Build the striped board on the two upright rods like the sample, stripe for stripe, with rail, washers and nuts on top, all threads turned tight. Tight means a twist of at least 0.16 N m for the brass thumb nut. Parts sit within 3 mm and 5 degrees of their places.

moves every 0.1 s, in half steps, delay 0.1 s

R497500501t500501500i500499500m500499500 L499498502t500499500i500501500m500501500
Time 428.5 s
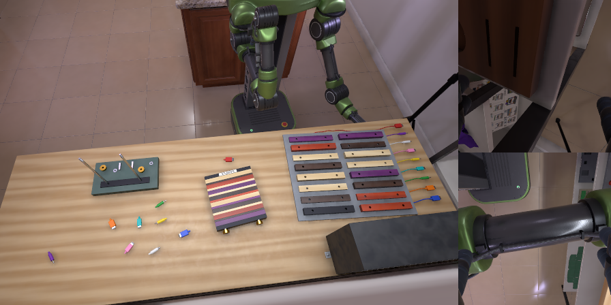C562 R530709490500600500521500402126t500425646i512574647m488574647e541733445 L710855422525588460485545588126t500575645i512426647m488426647e656793504

R489486503506498502500t500509500i500491500m500491500 L494498511498500499500t500491500i500509500m500509500
R475466504515496505500t500512500i500488500m500488500 L487500525497500497500t500488500i500512500m500512500
R454436506529494508500t500511500i500489500m500489500 L480502542495502496500t500489500i500511500m500511500
R435410504540494511500t500510499i500490499m500490499 L476502553493502496500t500489500i500511500m500511500
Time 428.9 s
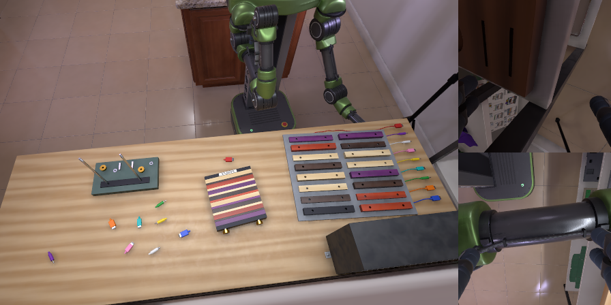C562 R527705490498600505522506403112t500435646i512564647m488564647e539732445 L709855424526587459486546588113t500566646i512436647m488436647e655795506

R418390498551498511500t500511500i500489500m500489500 L476500559491500495500t500489500i500511500m500511500
R410382493558504511500t500511500i500489500m500489500 L475498561491498495500t500489500i500511500m500511500
R403380487565510507500t500512500i500488500m500488500 L479494563491496495500t500489500i500511500m500511500
R398384478568516504500t500511500i500489500m500489500 L481492563489492494500t500489500i500511500m500511500
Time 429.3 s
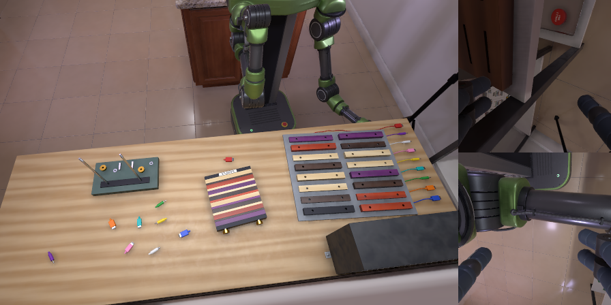C562 R514687490492593535521536409087t500447646i512551647m488551647e525726442 L705855434529584454487551585087t500553646i512448647m488448647e648804517

R389394467571526501500t500511500i500489500m500489500 L485488563487488494500t500489500i500511500m500511500
R381406458575534498500t500511500i500488500m500488500 L492482561487482494500t500489500i500511500m500511500
R370430452578542494500t500512500i500488500m500488500 L503472560484472492500t500489500i500512500m500512500
R363454448579548491500t500512500i500488500m500488500 L514464559479462493500t500488500i500512500m500512500
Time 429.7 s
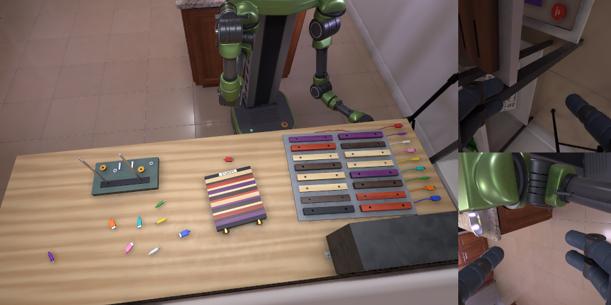C562 R492666484504565576507575435056t500463646i512536647m488536647e494728444 L703852446537579451481558579058t500538646i512463647m488463647e641811532

R359484449578552488500i500493500m500493500 L527456558475452494500t500488500i500512500m500512500
R360512453578554488500t500510498i500492499m500492499 L540448551472442497500t500490498i500507499m500507499
R364540459578554486500t500504500i500496500m500496500 L550442546471438499500t500496500i500504500m500504500
R368560466578552482500t500510497i500492498m500492498 L556442540470434501500t500491498i500507499m500507499
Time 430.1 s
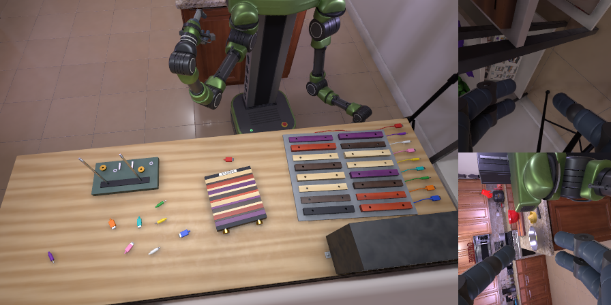C562 R472665476531529590498595470038t500473645i512527647m488527647e475739452 L708845454552571453463569562036t500527645i512473647m488473647e638814538

R375580471579548478500t500518494i500485496m500485496 L559444537470434501500t500484495i500513497m500513497
R383594478578544474500t500499500i500499500m500499500 L560446535470434502500t500501500i500501500m500501500
R395606480580540468500i500504501m500504501 L559450537470434502500
R405612483578536463500 L559452539469434504500
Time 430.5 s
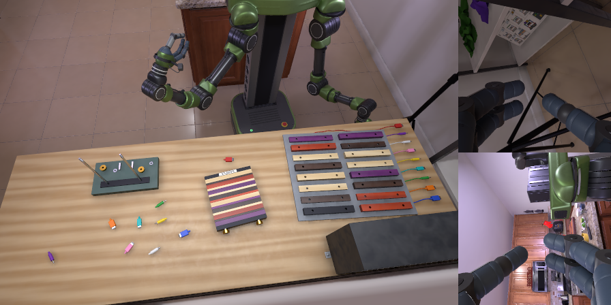C562 R451678470557481580510598517021t500482643i512519645m488519645e461764471 L719835461568564465444577530022t500519643i512480646m488480646e640814539

R415616482578532456500t500495502i500504501m500504501 L558458541470434507500
R422620480574528449500 L556460542470434509500i500498500m500498500
R432620477572524442500 L554464546470436509500
R439620475567522438500 L551468549469436511500
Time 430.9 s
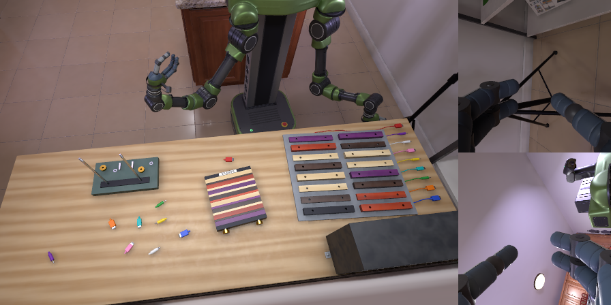C562 R434699465555429543545569557034t500474646i512525646m488525646e469795497 L730827469577562485436576487034t500526645i512475646m488475646e644812538

R444622473563522432500 L547472549470436513500
R446622473560520429500 L542476552470434513500
R450626473556520426500 L540480551472434516500
R454628474555518424500 L535484552472436516500
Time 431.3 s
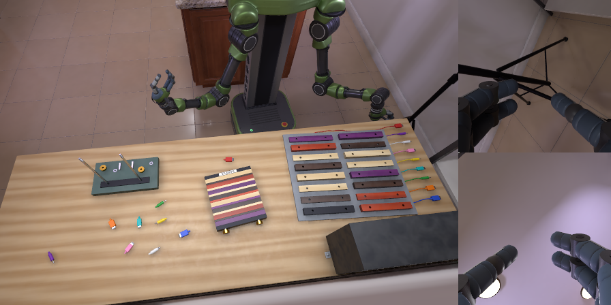C562 R425717459528404511569528567034t500473646i512525646m488525646e483807511 L737823477575566501441567455034t500526645i512475646m488475646e647812537

R460634474555518424500 L530488554471436518500
R468640477554516421500 L526490553471438518500
R475644481551516422500 L523492552470438520500
R486648485551514422500 L520496553470438520500
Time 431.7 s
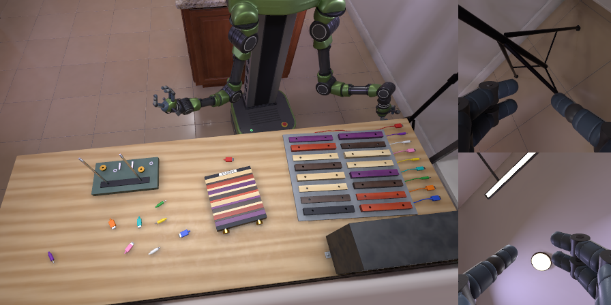C562 R416744453476406474575465557034t500474646i512525646m488525646e507816528 L742821487562576516461549422034t500526645i512475646m488475646e653810537

R498648487552510427500 L516498552470438521500
R512650489551506429500 L513500549470438521500
R526648492550502432500 L509500547471438524500
R540644492549498434500 L508502545470438526500
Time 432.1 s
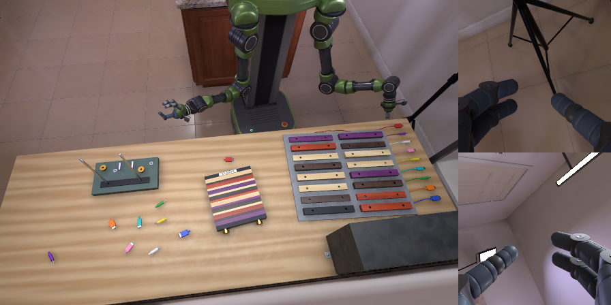C562 R416767451443432454556427539034t500474646i512525646m488525646e518817537 L744821495547586521485532406034t500526645i512475646m488475646e656809539

R554640495549494436500 L504504544470438526500
R566634497549490441500 L502506543468440525500
R578628499549486443500 L502504539468442525500
R589620500548482446500 L501504536470442526500
